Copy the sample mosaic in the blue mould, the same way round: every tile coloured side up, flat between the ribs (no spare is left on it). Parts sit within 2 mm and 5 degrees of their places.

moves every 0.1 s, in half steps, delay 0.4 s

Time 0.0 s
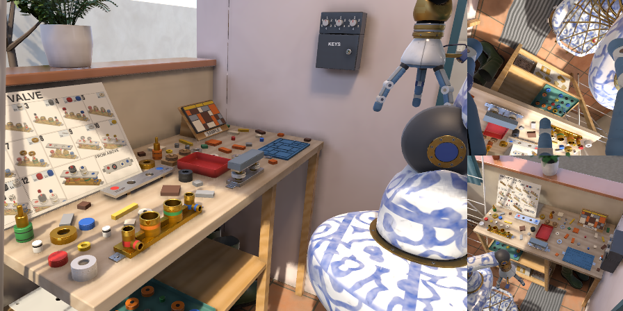C519 R604538450500600500450500413142t500418647i571541647m429541647e622466371

hold
R500496502
R501486508502504498500
R502468516505510493500e474486499
R502448528511516489500e454478500
R497428539514522484500e436472504
R488414548516526482500e421468512
R475404558519530479500e406466522
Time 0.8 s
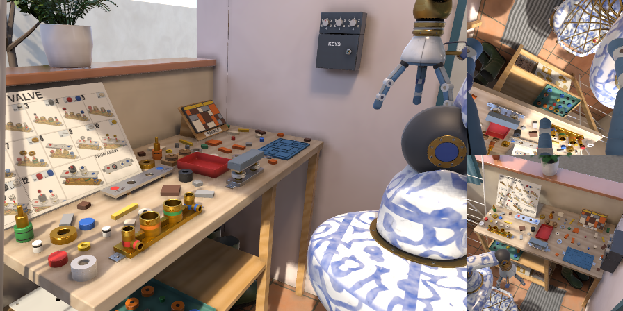C519 R605536451501600501448501414142t500418647i571541647m429541647e622466371

R458402566519530479500e396470536
R439408577520528481500e388478553
R421424587518528484500e388488569
R406446599516526486500e391500589
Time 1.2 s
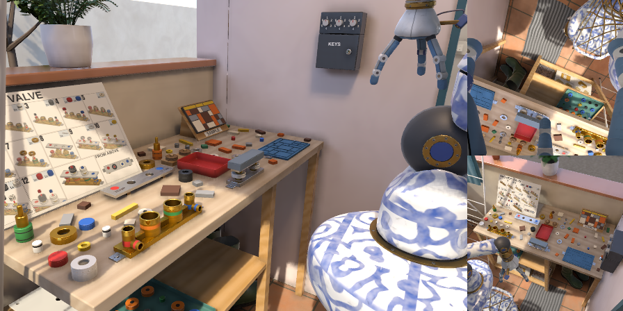C519 R603520460513599510436516425142t500418647i571541647m429541647e609460372

R395478607513524490500e399516604
R394512611508522497500e414530616
R398540612504520503500e434544624
R409564609500520512500e456556627
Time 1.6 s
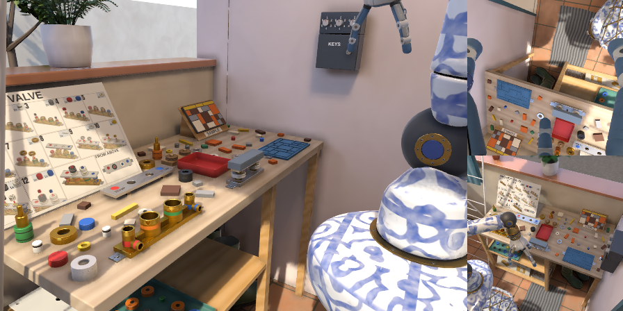C519 R590502476529594519425534443142t500418647i571541647m429541647e586456382

R424582601496520519500e476566624
R444592592495520523500e493570614
R460594580493522525500e507574602
R475588568493522527500e520570588
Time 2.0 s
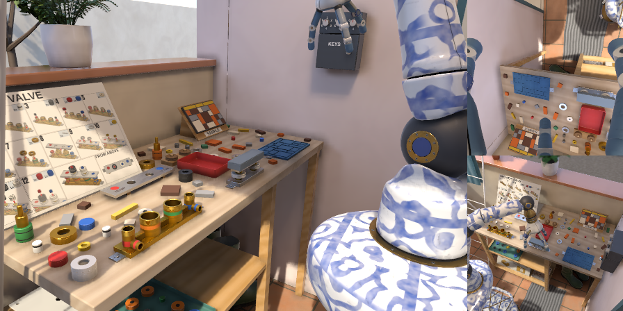C519 R568506499533593517418537457142t500418647i571541647m429541647e567461407

R487578556494520529500e526564573
R496564545493518527500e528558557
R500550532495516521500e526546543
R503536524496514517500e522534529
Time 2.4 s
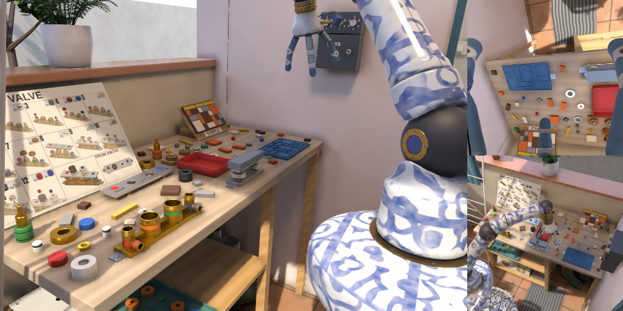C519 R557525517519598507407521469142t500418647i571541647m429541647e564477432

R504520514499508510500e515518518
R503510506
R500502502500500502500
hold
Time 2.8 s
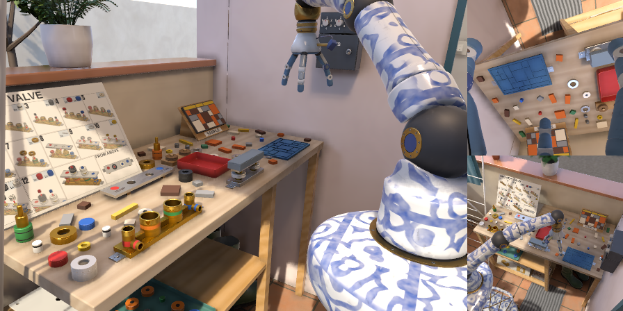C519 R555538525503600500402504481142t500418647i571541647m429541647e569489445

R500500500
hold
hold
R500500498
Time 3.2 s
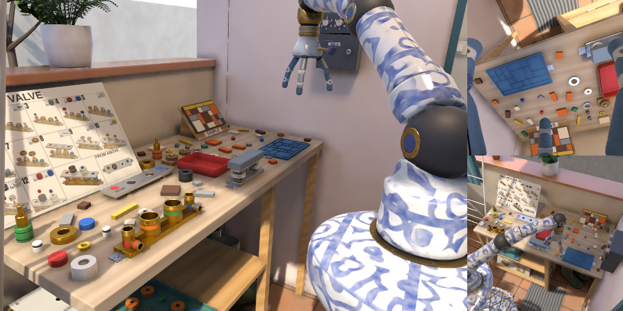C519 R556540527500600500401500483142t500418647i571541647m429541647e571492448

R501500496 B501498500
R501498494 B502497500
R501498494 B502497500
R501498490 B502497500
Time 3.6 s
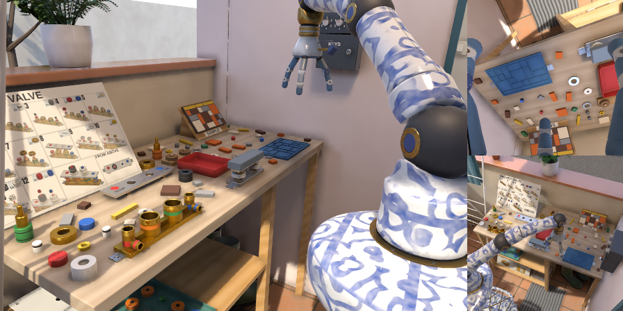C519 R556540526500600500401500483142t500418647i571541647m429541647e571492448

R500500488 B503496500
R501500490 B503496500
R500500488 B504495500
R502498486 B504494500
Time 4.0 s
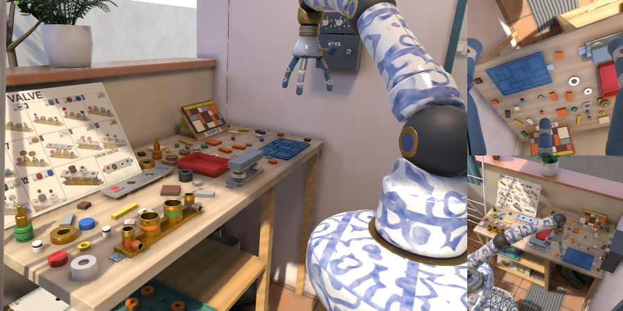C519 R556540526500600500401500483142t500418647i571541647m429541647e571490447

R502500484 B505493500
R502500482 B505493500
R501498480 B505493500
R501498480 B505492500
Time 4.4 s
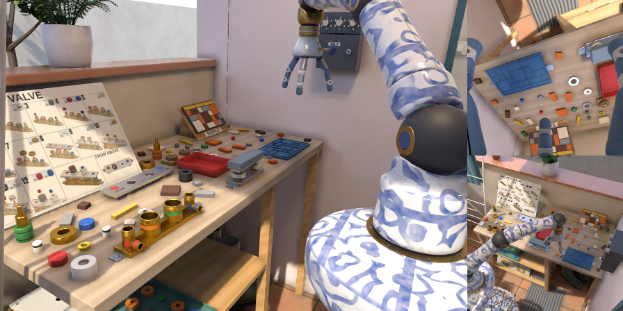C519 R556540526500600500401500483142t500418647i571541647m429541647e572485447

R503500479 B506491500
R503500477 B507491500
R501500476 B507490500
R501498474 B507490500
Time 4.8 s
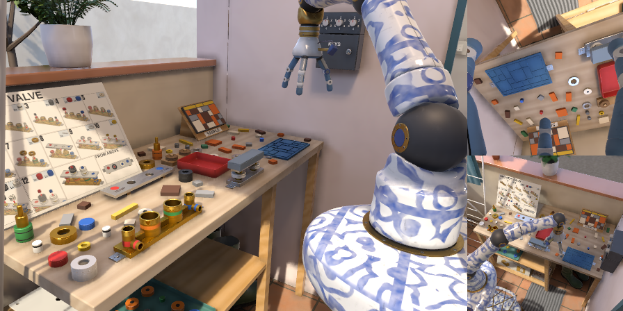C519 R556540526500600500401500483142t500418647i571541647m429541647e572482446

R503500475 B507490500
R503500473 B508489500
R504498471 B508488500
R504498471 B509488500
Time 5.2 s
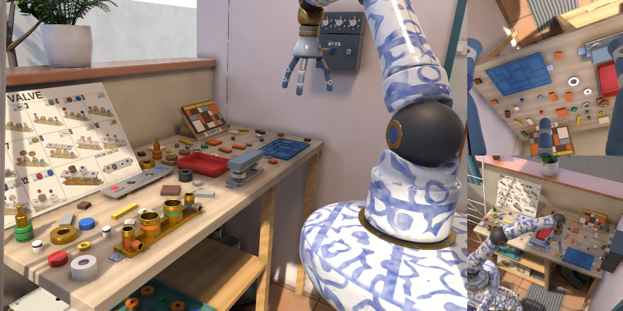C519 R556540526500600500401500483142t500418647i571541647m429541647e573477446

R504500469 B509488500
R502500467 B509487500
R504500469 B509487500
R504500469 B509487500
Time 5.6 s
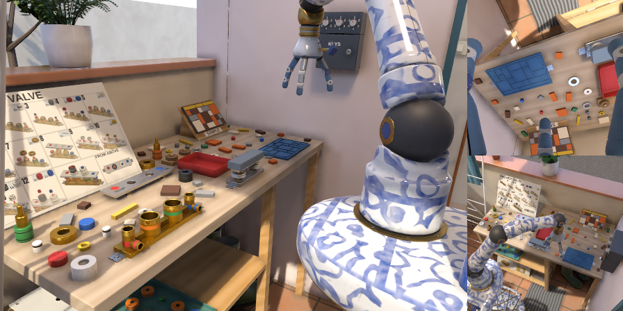C519 R556540526500600500401500483142t500418647i571541647m429541647e573472446

R504498465 B509487500
R504498465 B510486500
R504500465 B510486500
R502500466 B510486500
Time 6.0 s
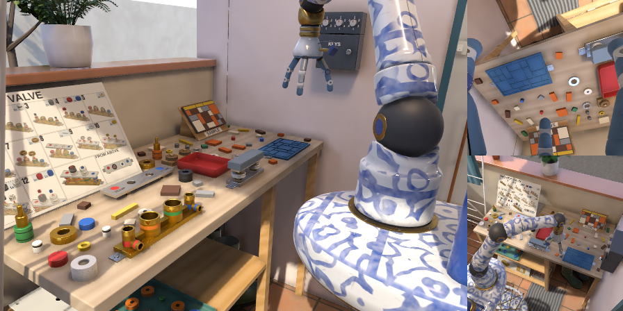C519 R556540526500600500401500483142t500418647i571541647m429541647e574468447

R504500465 B510486500
R505498463 B510485500
R504500465 B510485500
R504500465 B510485500
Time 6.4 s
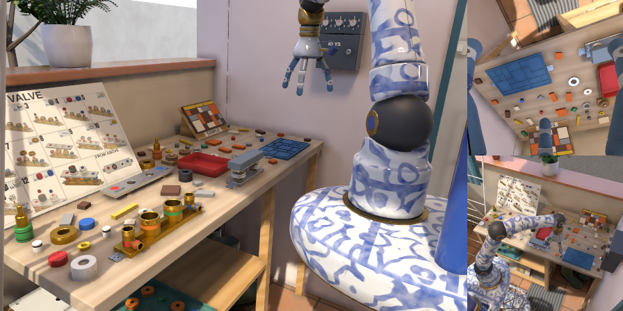C519 R556540526500600500401500483142t500418647i571541647m429541647e574464447

R504500465 B510485500
R503498463 B511485500
R503500463 B511486500
R503500463 B510486499
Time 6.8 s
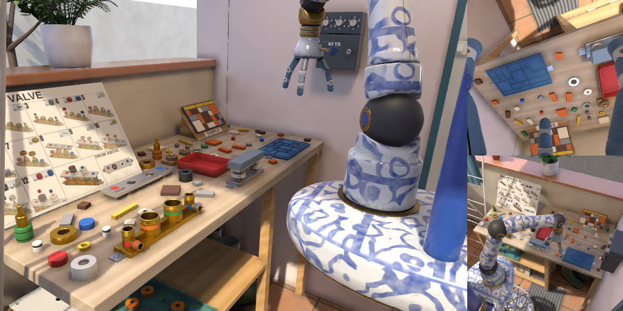C519 R556540526500600500401500483142t500418647i571541647m429541647e574461447

R504500465 B510485499
R505498465 B510485500
R502500466 B510486500
R503500463 B510486500
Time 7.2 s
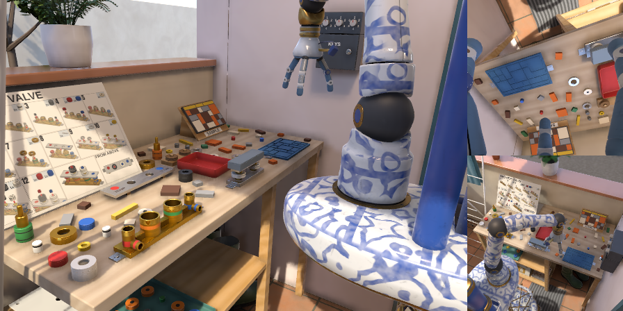C519 R555540526500600500401500483142t500418647i571541647m429541647e574459448

R504500465 B510486500
R504500467 B510486500
R504498467 B510486500
R504500467 B510486500
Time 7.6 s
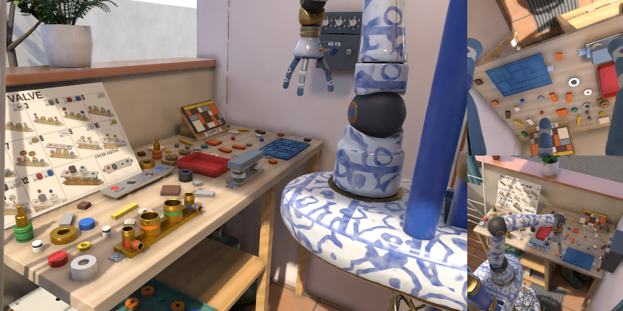C519 R556540526500600501401500484142t500418647i571541647m429541647e574457448

R504500469 B509487500
R502500469 B509487500
R502500469 B509488500
R502500469 B509488500
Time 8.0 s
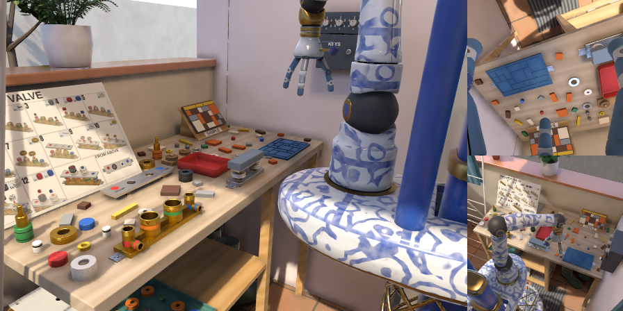C519 R556540526500600500401500484142t500418647i571541647m429541647e573456449

R502498471 B508488500
R504498471 B508488500
R505500475 B507489500
R503500475 B507490500
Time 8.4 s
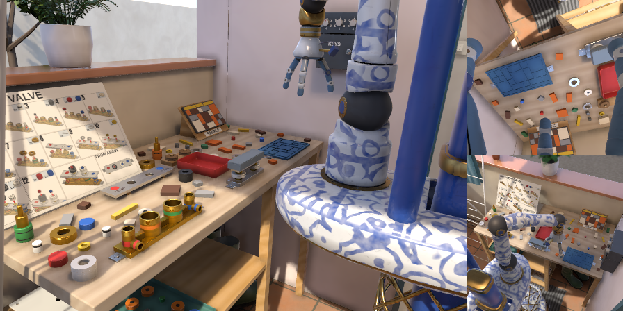C519 R556540526500600500401500484142t500418647i571541647m429541647e573455449

R503500475 B507490500
R501500478 B507490500
R501500480 B506491500
R503500479 B506492500
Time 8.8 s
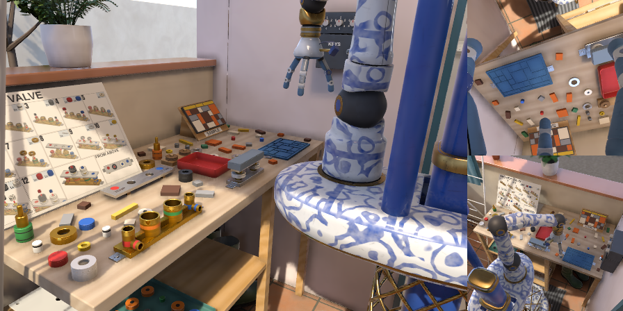C519 R556540526500600500401500484142t500418647i571541647m429541647e573455449

R501500480 B506492500
R502500482 B505493500
R502498484 B505493500
R502498484 B504494500
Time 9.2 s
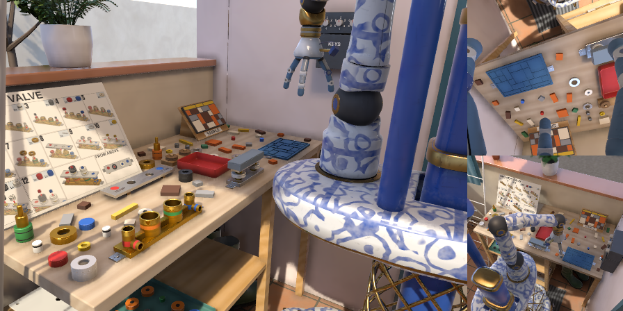C519 R556540526500600500401500484142t500418647i571541647m429541647e573456449

R500500488 B504494500
R500500488 B504495500
R501500490 B503496500
R501500492 B502496500
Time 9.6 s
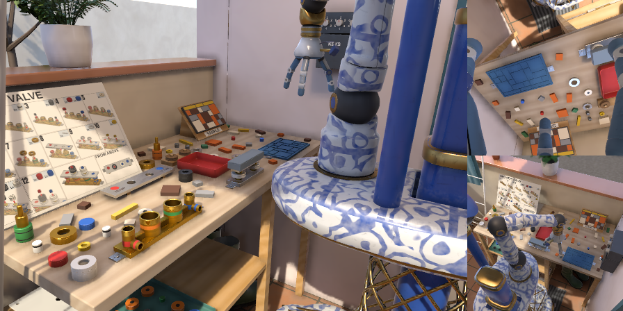C519 R556540526500600500401500484142t500418647i571541647m429541647e573456449

R501500492 B502497500
R501500494 B502497500
hold
B501499500
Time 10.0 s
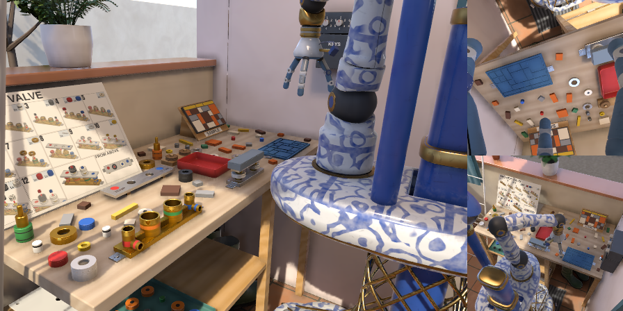C519 R556540526500600500401500484142t500418647i571541647m429541647e574457449

R500500498
hold
hold
hold
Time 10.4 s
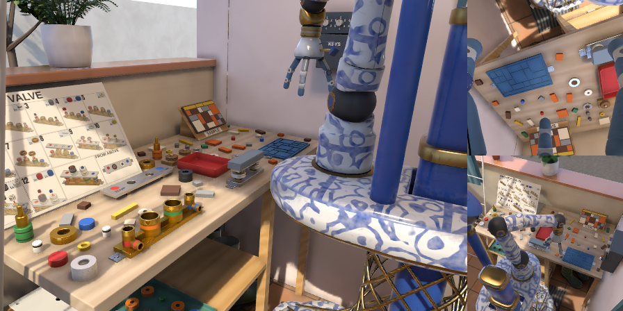C519 R556540526500600500401500484142t500418647i571541647m429541647e574457449

hold
R483500490t500504500i496498500m504498500
R461500477t500510500i492495500m509495500
R435500462500502498500t500512500i490494500m510494500
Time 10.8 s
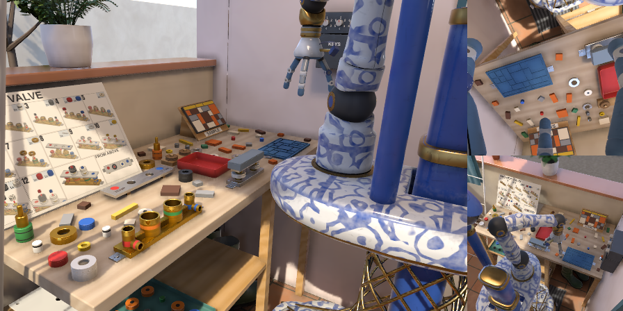C519 R556540526500600500401500484142t500418647i571541647m429541647e574457449

R415498451t500510500i491495500m509495500
R402500444500502500500t500507500i491495500m509495500
R395500439500502502500t500506500i491495500m509495500
R393500439500502502500t500505500i491495500m509495500
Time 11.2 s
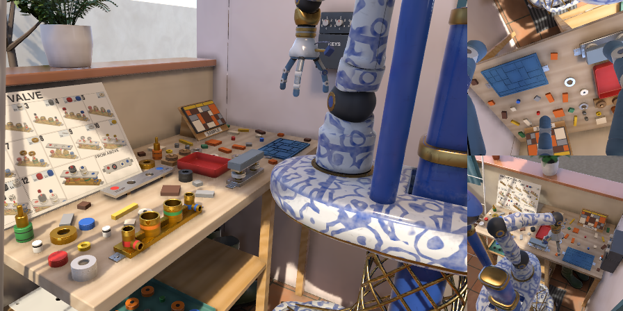C519 R550540523500600500401500484133t500425647i565537647m436537647e574457447

R393500439498504502500t500506500i491495500m509495500e489498511
R391500440t500507500i491495500m509494500e483494522
R389498438499504504500t500508500i491494500m509494500
R391500438t500508500i490494500m510494500
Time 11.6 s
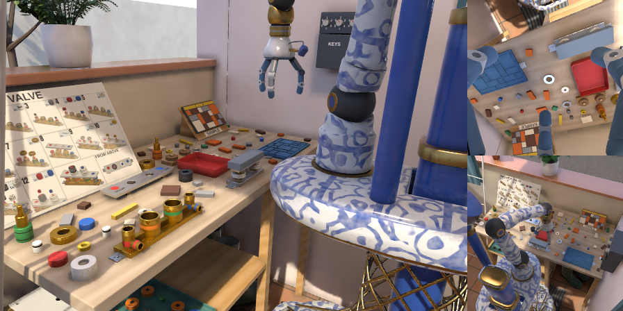C519 R529540510501600501401501485110t500435647i554531647m446531647e574458445

R391500438501502504500t500508500i490494500m510495500
R389500438500502502500t500508500i496498500m504498500
R389500438498504502500t500508500i495498500m504498500
R391506440499504504500t500510500
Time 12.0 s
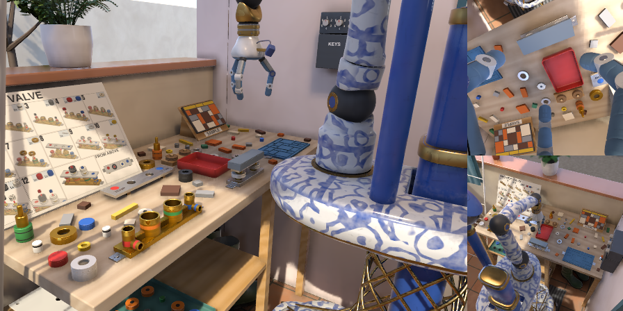C519 R507540497501600500401501488088t500444647i544525647m457525647e571457450

R393518439t500502500i494496499m506496499
R404548444499502504500t500510498i485491496m516491496
R419576454499502504500t500501499i499499499m501499499
R439598466499502504500t500503500i504502501m496502501
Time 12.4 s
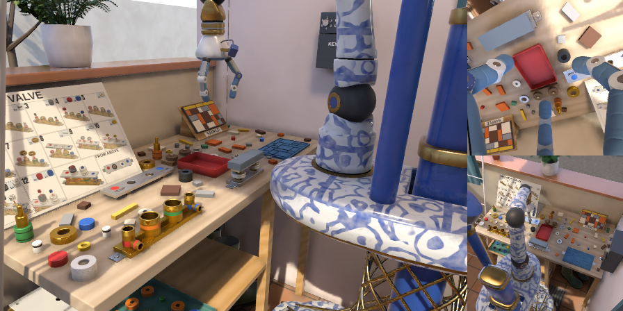C519 R484540484502600500400502491071t500453647i536521647m463521647e563456469

R456610475499502504500
R472618484
R480618488501502504500
R489616491500502502500
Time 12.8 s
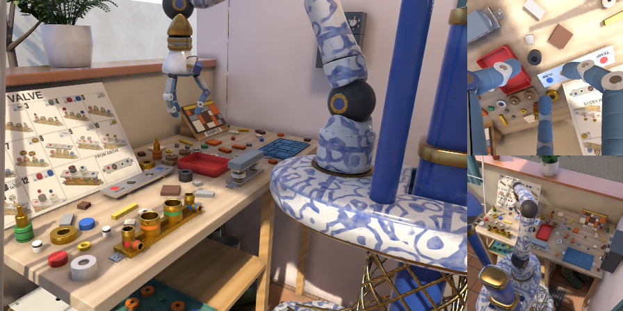C519 R466552473501600500400501492054t500460646i528516645m472516645e544464487

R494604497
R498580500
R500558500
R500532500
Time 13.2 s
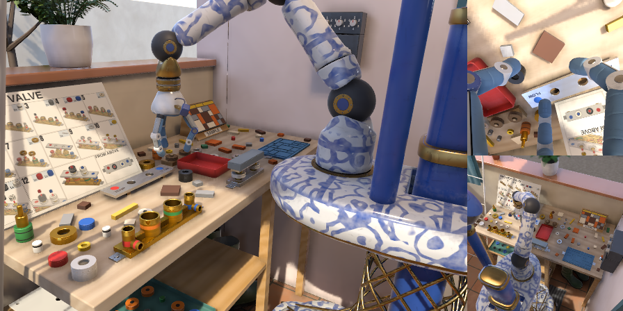C519 R460580469501600500400501494063t500460647i534520647m465520647e525475491

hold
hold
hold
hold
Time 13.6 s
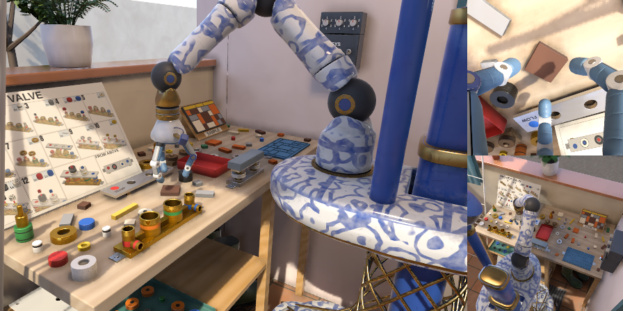C519 R459593469501600500400501494063t500460647i535520647m465520647e520480492

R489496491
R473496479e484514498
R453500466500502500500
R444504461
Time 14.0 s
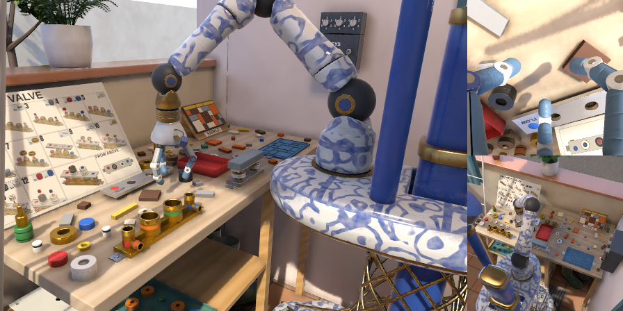C519 R459593469500600500400500495063t500460647i535520647m465520647e519480492

R453514466500502502500
R473522479
R489516491
hold
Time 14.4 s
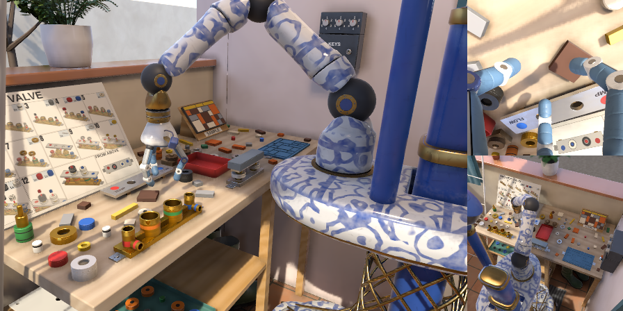C519 R452593464501600500400501495063t500460647i535520647m465520647e516483491

hold
hold
R496508499500502500500
R492516497
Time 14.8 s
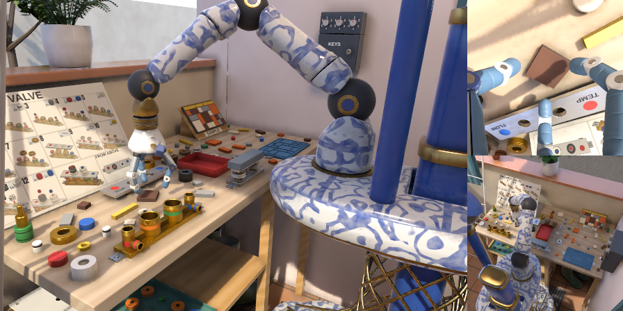C519 R447596460500600500400500496063t500460647i535520647m465520647e510489487

R492522497
R496522499
R498522498
R498516498
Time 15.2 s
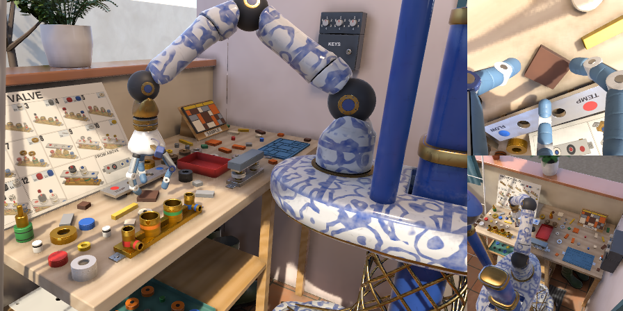C519 R446597460500600500400500497063t500460647i535520647m465520647e509489487

R500508500
hold
hold
hold
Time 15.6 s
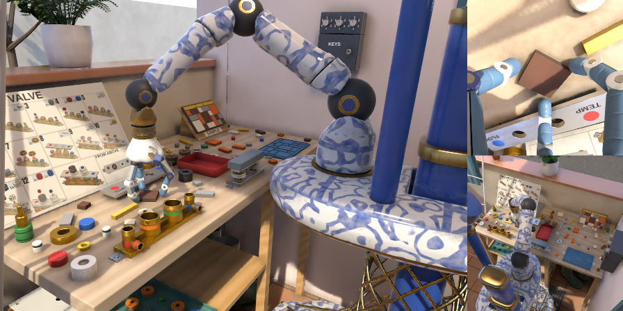C519 R445602460500600500400500497063t500460647i535520647m465520647e507492487

R500500500498502500500t500506500i494497500m506497500
Rt500511500i490494500m510495500
Rt500503499i495498499m505498499
R500500500t500505498i492496497m508496497
Rt500506498i489494496m511494496
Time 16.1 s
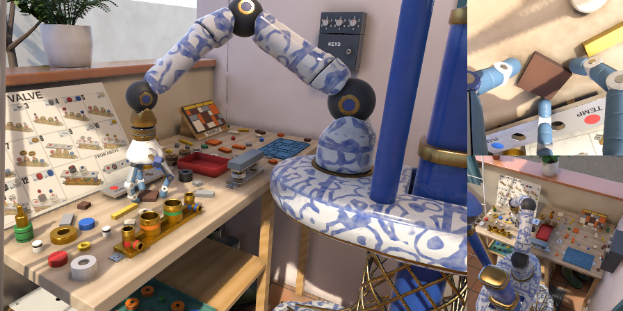C519 R445603460500600500400500497063t500460647i535520647m465519647e506492487

Rt500507498i490495497m510495497
R500496500
R500484500
R503466504
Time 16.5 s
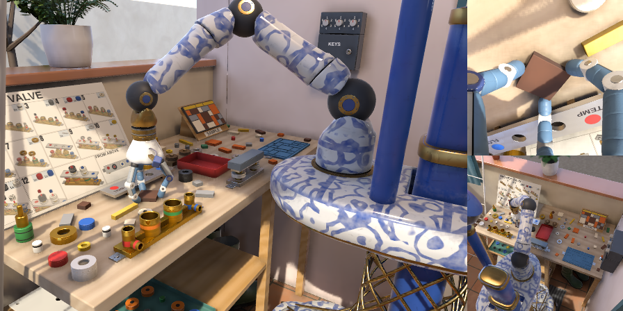C519 R445603460500600499400500498053t500466646i531517647m469517647e506493487

R516450518500506500500
R531440534500514498500
R552448558500524498500e560448526
R569464580500532498500e571446531
